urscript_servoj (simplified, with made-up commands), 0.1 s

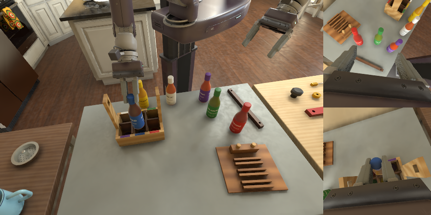R joints 92 2 65 106 117 39 9, 173 -509 235, 54 -39 -74, -58 -81 0, 25. L joints -18 12 35 115 81 39 28, 321 -44 300, -5 -64 -77, -100 9 0, 94. Torso joints 877. Base. Camera 546 -637 614, -55 36 -75, 61 79 -7
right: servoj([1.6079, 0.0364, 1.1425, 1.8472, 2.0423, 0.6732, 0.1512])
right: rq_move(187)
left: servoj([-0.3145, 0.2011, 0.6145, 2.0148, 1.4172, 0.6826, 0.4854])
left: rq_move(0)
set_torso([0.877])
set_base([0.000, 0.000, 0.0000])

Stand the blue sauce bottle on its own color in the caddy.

right: servoj([1.6097, 0.0486, 1.1542, 1.8309, 2.0494, 0.6782, 0.1405])
right: rq_move(255)
left: servoj([-0.3162, 0.2017, 0.6142, 2.0142, 1.4178, 0.6818, 0.4864])
